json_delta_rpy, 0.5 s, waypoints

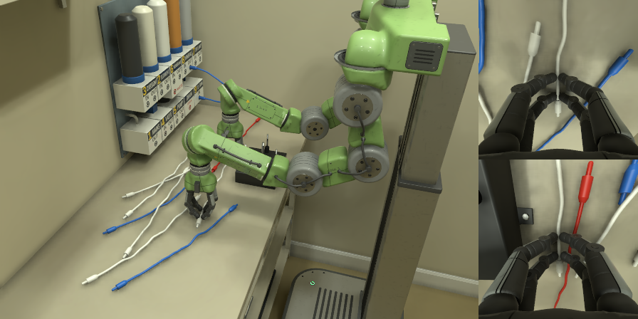R 503 -98 837, 1 0 -100, 100 8 1, 1, tips 19 -7 148, 18 9 149, -18 10 148, -18 -8 149. L 482 233 836, 0 0 -100, -99 -15 0, 1, tips 19 7 148, 18 -10 148, -18 -9 148, -18 9 148. Base. Camera 58 1202 1691, 25 -81 -54, -95 -31 1

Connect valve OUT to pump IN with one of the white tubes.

{"right": {"position": {"x": 0.6, "y": -2.4, "z": 14.1}, "rotation": {"roll": -1.2, "pitch": 0.3, "yaw": 3.4}, "grip": 0.00, "thumb": {"thumb_x": 0.0, "thumb_y": 43.0, "thumb_z": -34.1}, "index": {"index_x": 0.0, "index_y": -55.2, "index_z": -52.1}, "middle": {"middle_x": 0.0, "middle_y": -54.2, "middle_z": -51.2}, "ring": {"ring_x": 0.0, "ring_y": 54.3, "ring_z": -53.2}}, "left": {"position": {"x": 3.1, "y": -7.3, "z": 14.0}, "rotation": {"roll": 0.9, "pitch": 0.4, "yaw": -3.8}, "grip": 0.00, "thumb": {"thumb_x": 0.0, "thumb_y": -41.2, "thumb_z": -33.2}, "index": {"index_x": 0.0, "index_y": 54.1, "index_z": -50.1}, "middle": {"middle_x": 0.0, "middle_y": 54.3, "middle_z": -51.2}, "ring": {"ring_x": 0.0, "ring_y": -53.2, "ring_z": -50.7}}, "base": {"forward": 0.1, "left": 0.0, "turn_left": 0.0}}
